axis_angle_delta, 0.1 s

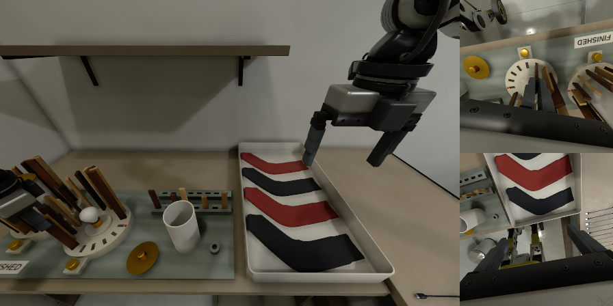R 353 -197 375, 0 0 -100, 0 -100 0, 110. L 328 478 177, 0 0 -100, 37 93 0, 7. Base. Camera 128 2 544, 82 2 -58, 2 -100 0

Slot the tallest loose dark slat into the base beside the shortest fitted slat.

right position: 0.0 0.0 0.0
left position: 0.0 0.0 -0.4; rotation: 0.12 -0.99 0.02 0.1; gripper: 0.0
base: 0.0 0.0 0.0
